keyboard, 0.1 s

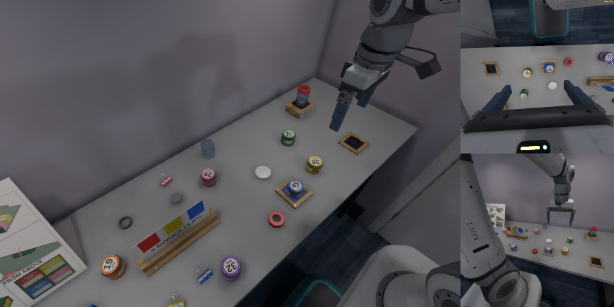R 263 345 417, 0 100 0, -74 0 -67, 110. Camera 666, -2 75 66, 100 3 0

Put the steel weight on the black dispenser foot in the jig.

> x40
